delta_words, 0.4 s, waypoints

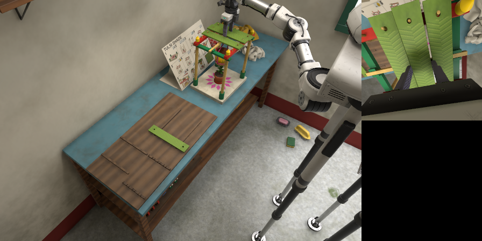R 259 816 1345, 0 100 0, 64 0 77, 49. Base. Camera 1189, -1 76 65, 100 1 0

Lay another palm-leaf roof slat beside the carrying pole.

R down 5 close 11 B500500500
